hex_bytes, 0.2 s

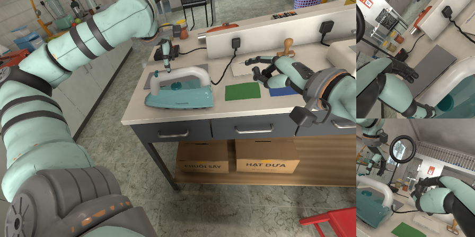R 118 255 311, -51 70 50, 4 -56 83, 0, tips 28 65 79, 24 93 102, 4 34 54. L -89 258 504, 0 100 1, -9 1 -100, 57, tips 13 -4 105, 18 -74 106, 4 -75 105. Camera 429, -17 71 69, 97 23 0

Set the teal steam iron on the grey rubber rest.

800800800800800800FFF8008008008008008008008008007F780685B800800800485800800800800800800800800800
